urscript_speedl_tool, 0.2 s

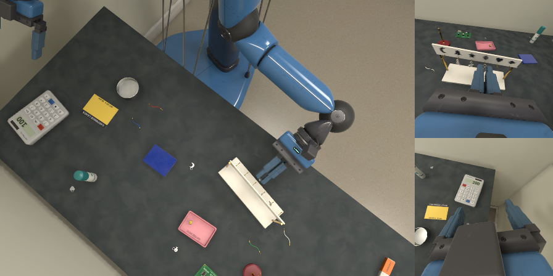R -469 659 364, -40 69 -60, -91 -21 36, 94. L 144 739 45, -69 42 -59, -65 1 76, 8. Base. Camera 832, 0 98 19, 100 0 0

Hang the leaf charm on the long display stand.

speedl(in_tool([0.000, 0.000, 0.000, 0.00, 0.00, 0.00]), a=5) # right
rq_move(0) # right
speedl(in_tool([-0.016, 0.000, 0.025, 0.00, 0.00, 0.00]), a=5) # left
rq_move(239) # left
set_base([0.000, 0.000, 0.00])
